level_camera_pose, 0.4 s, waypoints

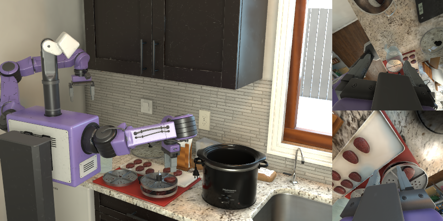R 25 774 1751, 0 100 -1, 45 -1 -89, 48. L -427 504 1996, 0 100 0, 92 0 39, 94. Base. Camera 1780, 0 27 96, 100 -1 0
R506694688500600499545499411048 L393626749500600500592500539094 B500500500

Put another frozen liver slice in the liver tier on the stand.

R504703722500600500585500448048
